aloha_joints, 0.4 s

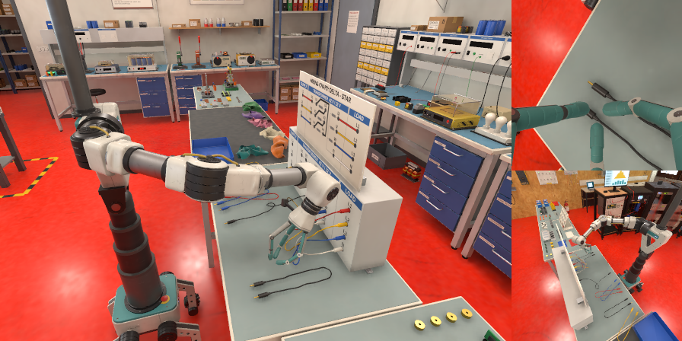R joints 90 46 -107 68 107 -104 21, 518 -425 910, -53 -1 -85, 85 1 -53, 18, tips 0 -16 197, 13 7 197, -13 8 197. Torso joints 394. Base. Camera 270 -1081 1619, 24 85 -48, 96 -28 -1
[1.578, 0.794, -1.866, 1.195, 1.870, -1.806, 0.373, 0.10, 0.000, -0.016, 0.197, 0.013, 0.007, 0.197, -0.013, 0.008, 0.197, 0.394, 0.000, 0.000, 0.000]

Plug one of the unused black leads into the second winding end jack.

[1.476, 0.782, -1.907, 1.193, 1.876, -1.767, 0.364, 0.16, 0.000, -0.020, 0.200, 0.018, 0.010, 0.200, -0.018, 0.011, 0.200, 0.393, 0.000, 0.000, 0.000]
